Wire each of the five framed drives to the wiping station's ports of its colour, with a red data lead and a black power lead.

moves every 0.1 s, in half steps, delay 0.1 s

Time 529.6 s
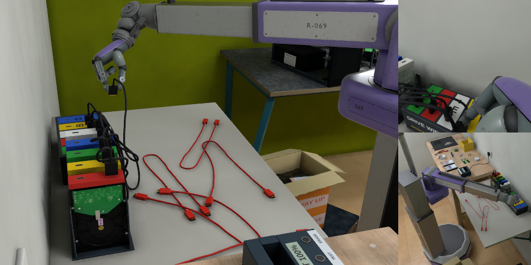C526 R445613542524582448409500458003t513531622i515565623m507533570r492529564l483530557e479571570

Rt501510497
hold
R501500497
hold
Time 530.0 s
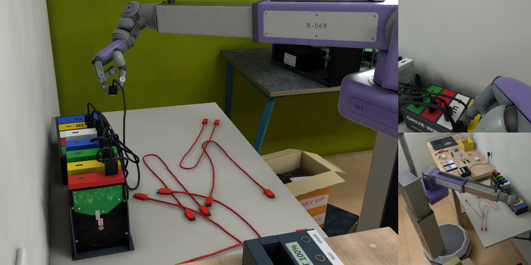C526 R445613543524582448409500459003t514531622i516565622m507533570r492529564l483530557e479571570

hold
hold
B503497500
B513489500
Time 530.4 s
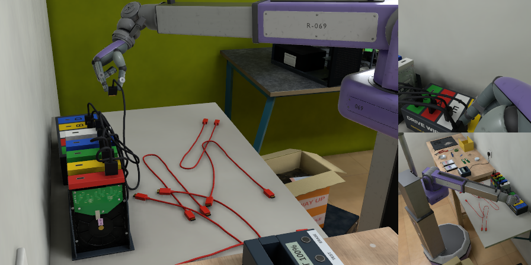C526 R445613542524582448409500459003t514531622i516565622m507533570r492529564l483530557e479571570

B524479500
B531473500
R496502500499500498500 B531473500
B523480500
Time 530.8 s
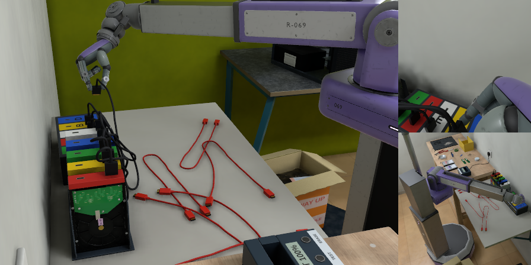C526 R431613544524582448409500459003t513531622i516565622m507533570r492529564l483530557e467571571

B511491500
hold
hold
hold
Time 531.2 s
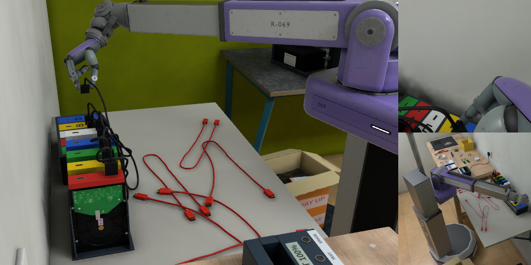C526 R426613544524582448409500459003t513531622i516565622m507533570r492529564l483530557e460571572

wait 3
R502498499
hold
hold
R502508499
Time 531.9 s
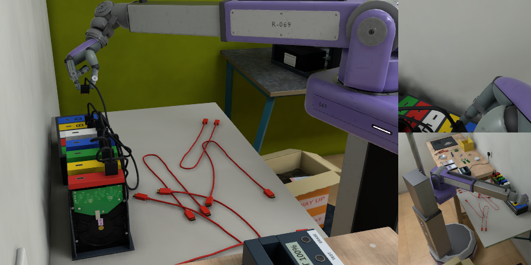C526 R426613544524582448409500459003t513531622i516565622m507533570r492529564l483530557e459571572

R500522500
R500546500t500510497
R500560500
R502560499
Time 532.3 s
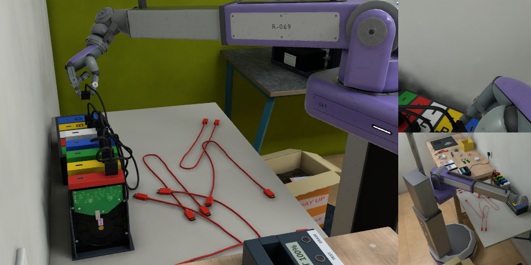C526 R426619545524582448409500459003t513531622i516565622m507533570r492529564l483530557e459575572

R502548499
R502528499
hold
hold
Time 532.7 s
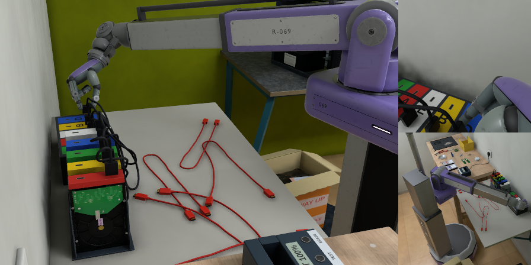C526 R426627545524582447409500459003t512531622i516565622m507533570r492529564l483530557e459584572

hold
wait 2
R500496500
hold
hold
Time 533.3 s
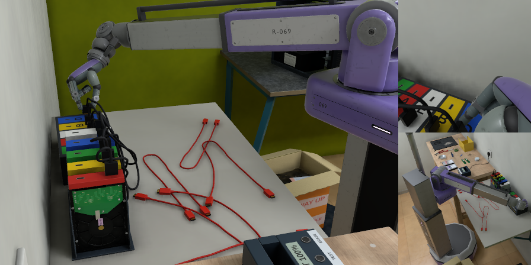C526 R426627545524582448409500459003t512531622i516565622m507533570r492529564l483530557e459584572

hold
R502502499489504496500
R504504498479508492500
R504508498473510489500
R502508499474510488500
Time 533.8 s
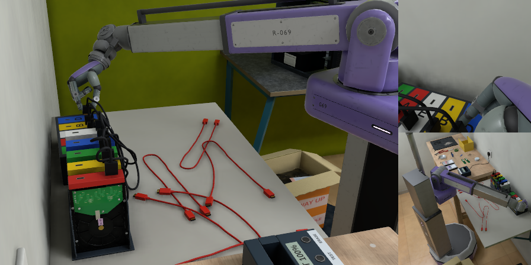C526 R426628545524578442408500461003t512531622i516565622m507533570r492529564l483530557e459587574

R502506499483508492500
hold
hold
hold
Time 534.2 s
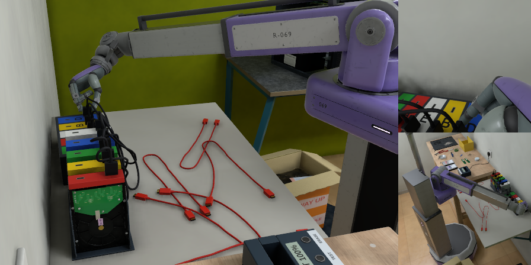C526 R426629544525569432406500466003t512531622i516565622m507533570r492529564l483530557e460592577

R502500499496500497500t503510497
R500502500492502497500
R501504502492502497500
R502506499
R502506499
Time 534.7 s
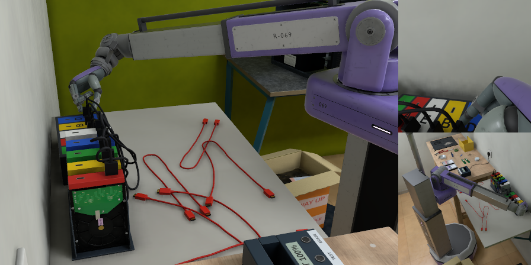C526 R426629544525566429406500467003t513531622i516565622m507533570r492529564l483530557e459593578

R500506500
hold
R502502499t500512496i502488498
Rt500514495i502486497
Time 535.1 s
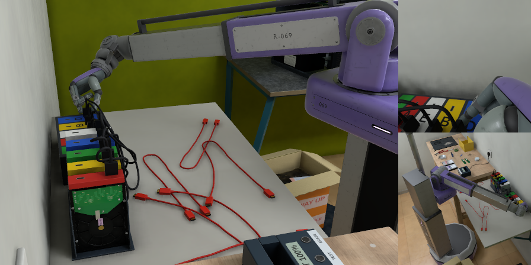C526 R426630545525565428406500467003t515531622i516565622m507533570r492529564l483530557e459595579

Rt500515494i502484496
Rt500517494i502482495
Rt500520492i503479494
hold
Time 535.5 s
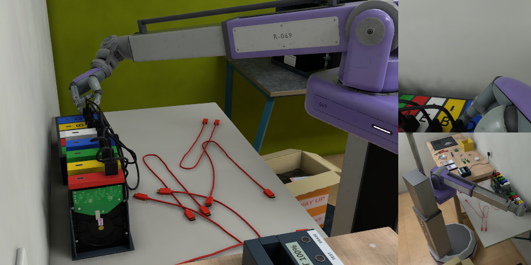C526 R426630544525565428406500467002t515532622i516565623m507533570r492529564l483530557e459595579

R502502499508500503500t500519493
R500500500520500506500
R501500502529500511500
R499500503532500512500
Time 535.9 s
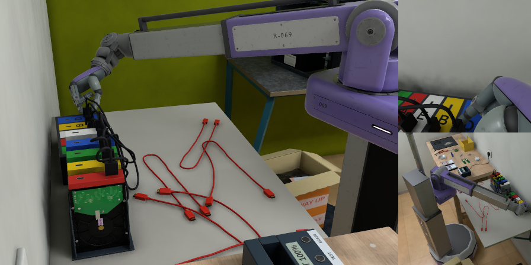C526 R426630545524571434406501467002t514532621i517565623m507533570r492529564l483530557e460593577

R500500500532500512500
R501500497535500512500
R502496495535500512500t503509497i500492497
R504494494535500512500t504511497i501491497
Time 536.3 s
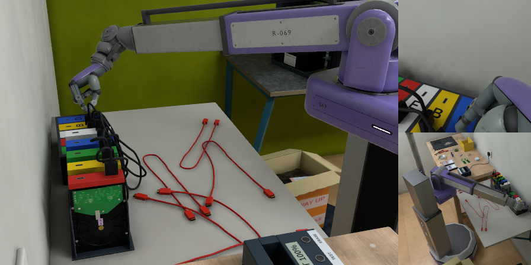C526 R425631546518584449406500467000t513543618i518552620m507533570r492529564l483530557e463586571

R504494494527500510500t502492504i498505502m499503517r499503514l499502514
Rt501495504i499502501
R501498497t501499503i499499500
Rt500499501i499503501m500501503l501501503
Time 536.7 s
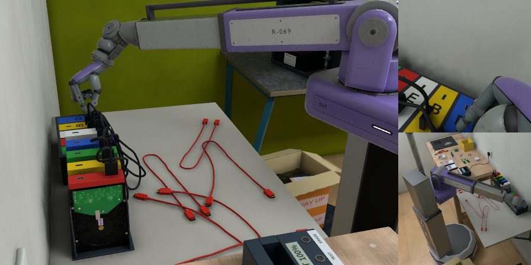C526 R426631545513592464406501467000t515539621i517555621m506534582r491530575l482531567e466581564

R502494499t500496499i499506501m500501502l501501501
R502488499t500493499i499510502
R501482497509504500500t500490500i499510502
R503482496521510501500t500490500i499510501l500500501
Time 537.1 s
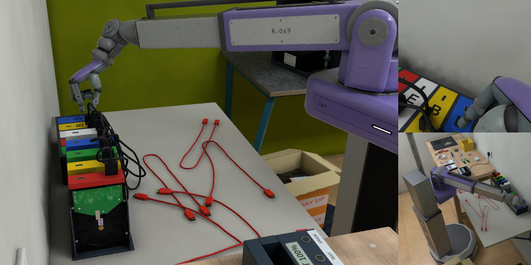C526 R426630546513593464406501467000t515534622i516562622m506536587r491532578l482532570e466581564

R506484490532514503500
R513490485540518505500
R515492480545518506500
R517494479546520505500
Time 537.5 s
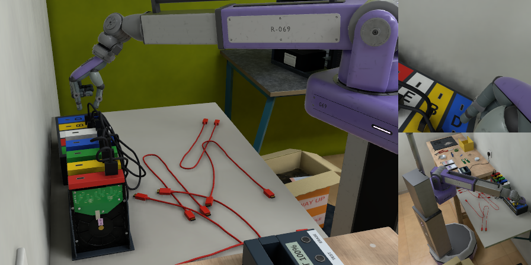C526 R427628545508598485403505478013t515526622i515570623m506536587r491532578l481532570e470575553

R514494478546520503500
R516496477546520503500
R516496477546520505500
R515496480545518506500
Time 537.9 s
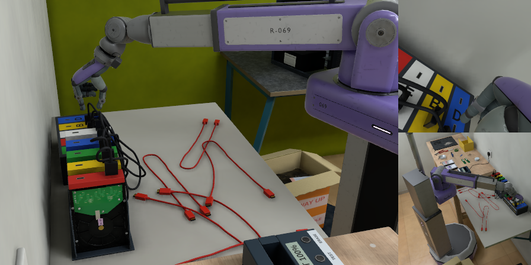C526 R429627542507599514401508493013t515525622i515570623m506536587r491532578l481532570e476571534

R510496484533514504500
hold
R502500499506502499500
hold
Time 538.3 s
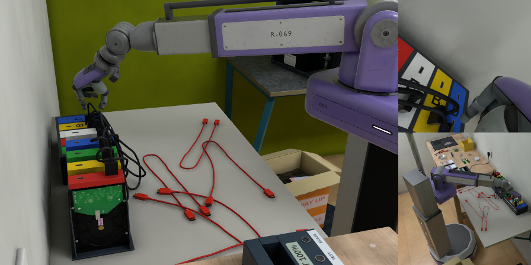C526 R431626540506595532400506502013t515525622i515570623m506536587r491532578l481532570e480572520

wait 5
R500500500
hold
hold
hold
R502504499498498496500
R503512496497498495500
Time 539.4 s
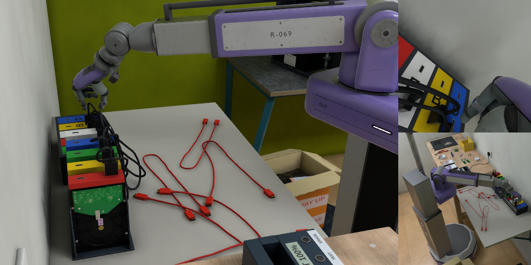C526 R431626540507594533400506502013t515525622i515570623m506536587r491532578l481532570e479573520

R502516495497498493500
R502516495497498493500
R502516499
R504514503
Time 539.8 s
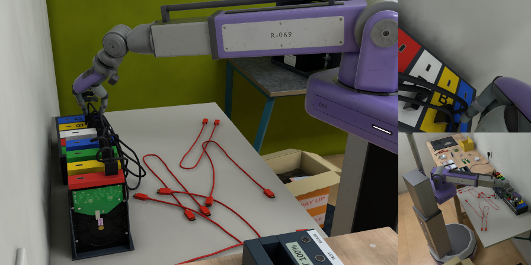C526 R431629539510595531401511501013t515525622i515570623m506536587r491532578l481532570e478574521

R504510503499500498500
hold
hold
hold
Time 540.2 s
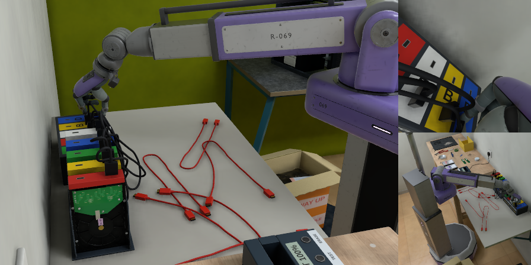C526 R432632540512595530401512500013t515525622i515570623m506536587r491532578l481532570e477576522

Rt500502500i500496499
Rt500505500i500492499
Ri500495499
Rt500504500i500499500
Rt500504499i500499500m500500499l501500500
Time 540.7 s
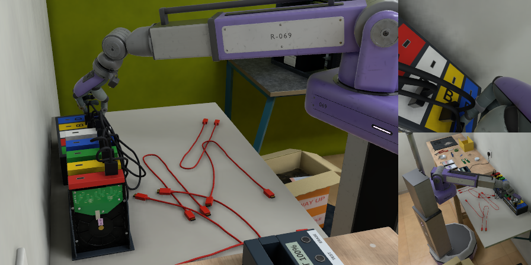C526 R432632540512595530401512500008t515528622i515565622m506536587r491532578l481532570e477576522

Rt502513496i502489498m501499496r500499496l501500497
Rt503520492i504479494m501498496l502499496
Rt503521492i504477493m500498496r500499496
Rt502522492i503477493m500498496r500499496l502500496
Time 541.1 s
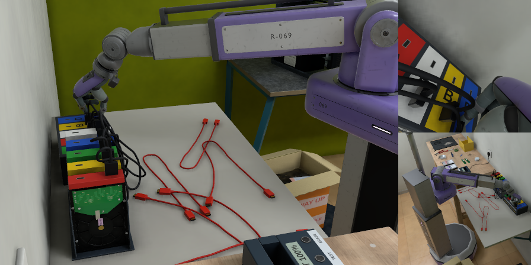C526 R432632540512595530401512500005t515530621i516565623m506536585r491531577l482532569e477576522

Rm500498496r500499496l502499496
Rt503522491m500499496r500499496l501499496
Rm500499496r500499496l501499496
Rm500499496r500499496l500500497
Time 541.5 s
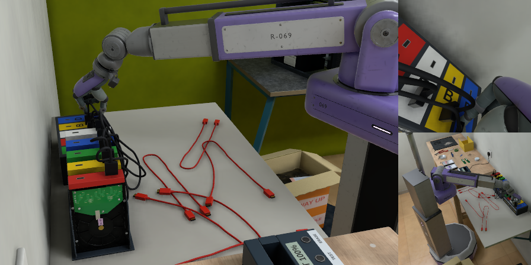C526 R432632540512595530401512500003t515531622i516564622m507533579r491530572l484530563e477576522

R500496500m500499496r500499496l500500497
R500492500m500499496r500499496
R502488499m500499496r500500496l500501498
R502486499r500500496
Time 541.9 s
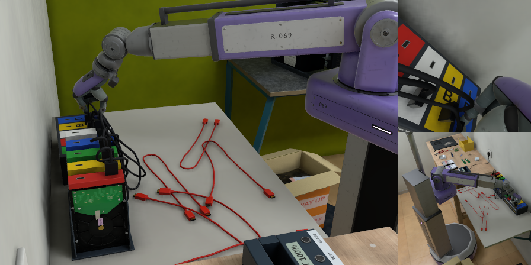C526 R431631540512595530401512500002t515531621i516564622m507532575r492529569l483530559e477575522

R502488499m500500497r500500496
hold
hold
hold
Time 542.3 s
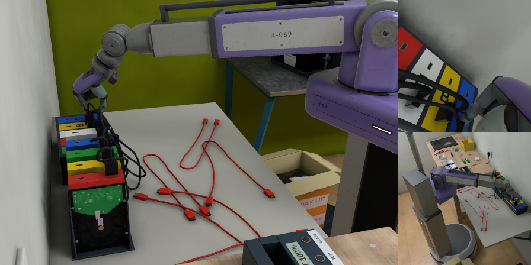C526 R432629540512595530401512500002t515531621i516564623m507532571r492529565l483531557e477574521

R497496504485496501500t505529486i506468487m500501499
R494492510467492500500t505531485i506466486
R491490513456490501500t505533484i507465485
R491490513456490501500
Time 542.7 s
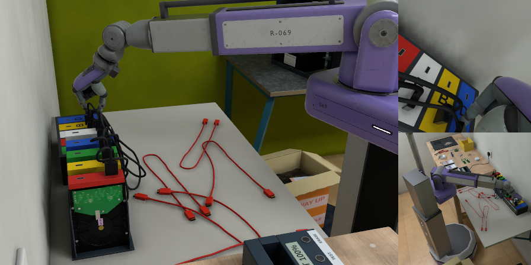C526 R431629540511598518401512496002t515531622i516563622m507533570r492529565l483531557e477573527

R491490513456490501500
R491492513457490498500
R491496513455490499500
R491500513455490499500
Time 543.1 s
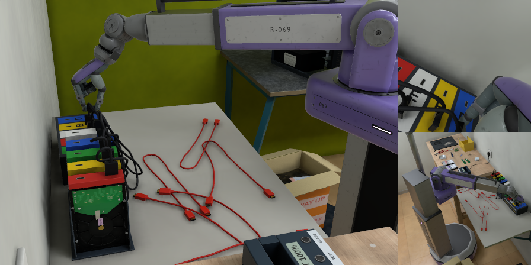C526 R429627541511599489401509485002t515531622i516563622m507533570r492529565l483531557e474572542

R491502513456490501500
R491504513458490500500
R490504511457490498500
R491504509460492499500
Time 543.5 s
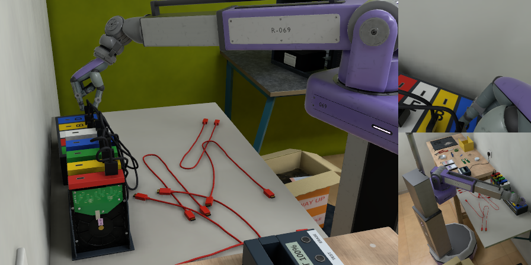C526 R427628543512593465403504478002t515531622i516563622m507533570r492528565l483531557e469578558

R494502507473494499500
hold
hold
hold
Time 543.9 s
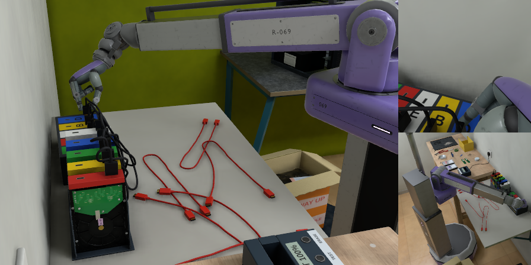C526 R426628544514585449404500473002t515531622i516563622m507533570r492528565l483531557e466583567

hold
R500502500488498497500
R498506501480494494500
R499510503482496495500
R500508500
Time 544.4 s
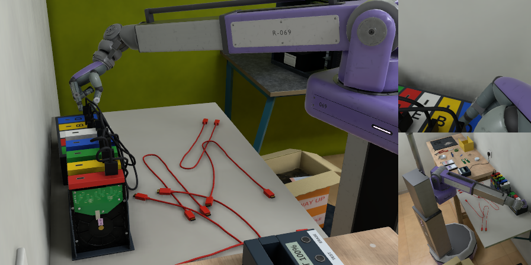C526 R426629544517581443404500471002t515531622i516563622m507533570r492528565l483531557e464586570

R502506499
R502506499
R502506499
hold
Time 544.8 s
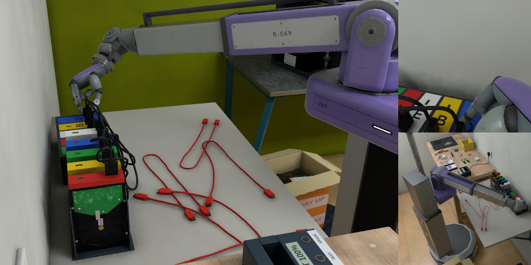C526 R426630544518578440404499471002t516531622i516563622m507533570r492528565l483531557e464588572

hold
Rt502530486i505470489l501500500
R500502500503500501500t502527488i505473491
R499502503511500504500t501525490i504475492
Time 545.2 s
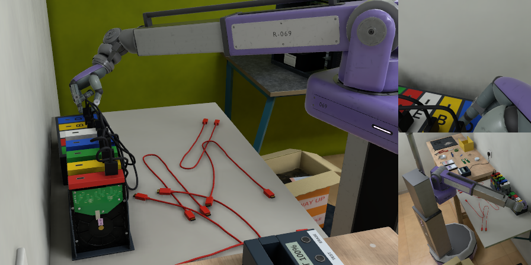C526 R426630544518578440404499471002t516531622i516563622m507533570r492528565l483531557e464588572

R499502503520500506500t501523491i504477493
R501502502526500508500t500522491i503478493
R502502499528500507500i503479494
R501502497528500507500t500521492i502479494
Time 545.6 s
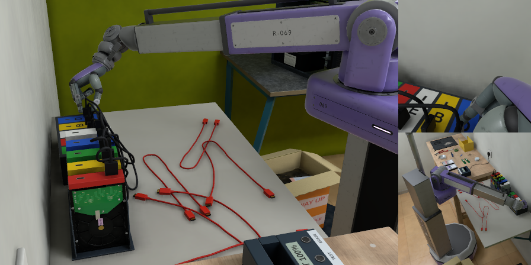C526 R425630545516583447404499471003t517531622i518564623m507533570r492528564l483531556e465585569

R503502496526500508500t499520493i503480494
R502504495519500507500t499520493
hold
Rt499519493
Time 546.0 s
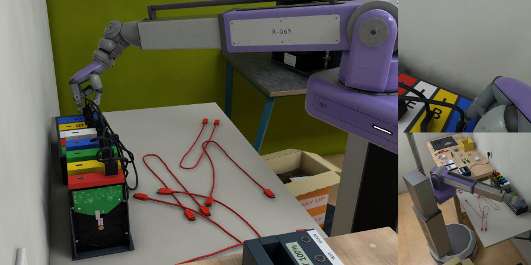C526 R426630544511592462404499471003t517531622i515564622m507533570r492528564l483531556e467581562

hold
hold
R501504502500496500500t499524490i504474491
R502504504500492500500t499525490i505473491
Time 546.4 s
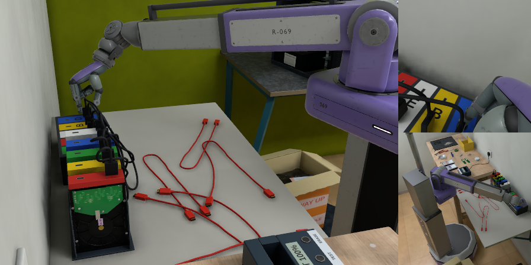C526 R426630544511592463404499471003t517531622i515564622m507533570r492528564l483531556e467581562

R500504504500490500500t499525489
R499502503503490501500t502525489
R502504504503490501500
R502506504
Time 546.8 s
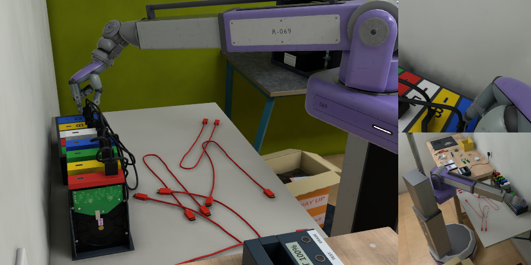C526 R426630544513592464406499465002t514532621i515564622m507533570r492528564l483531556e466581563

R502506504500502500500
R504506503502508499500
R503506501502506499500
R501508502502500499500t503524490
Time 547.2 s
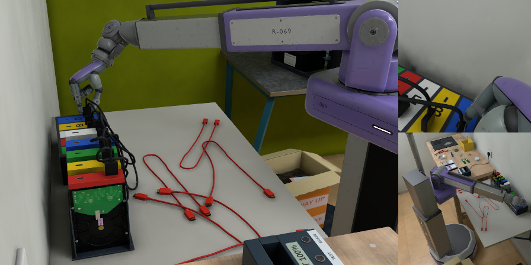C526 R426630545512592464406499465002t514532621i515565623m507533570r492528564l483531556e466581564

hold
hold
hold
R500502500t504531484i507463484
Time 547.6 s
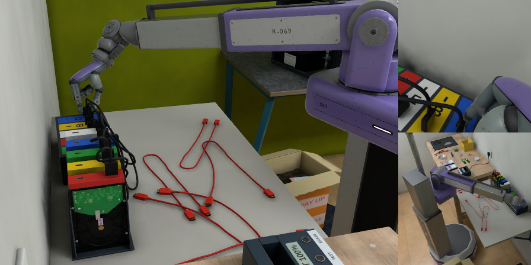C526 R426630545512592464406499465002t515532621i515565623m507533570r492528564l483531556e466581564

R502498499t505533483i508461483
R502496499t505534483
R502494499500500500500t505534482
R502494499492506502500
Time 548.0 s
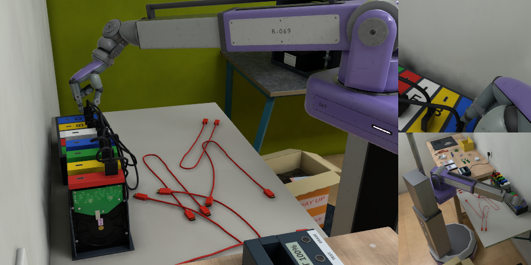C526 R426630545512593464406499465002t515531622i516563622m507533570r492528564l483531556e466581563

R504496498485512501500
R505500497483514501500
R505502497484512503500
R505500497490508502500
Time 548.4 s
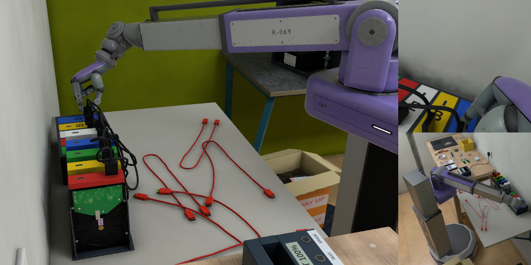C526 R426629544509589455404495472002t514531622i516564622m507533570r492528564l483531556e468583565

hold
hold
hold
R499500498495500498500
R500500496492502497500
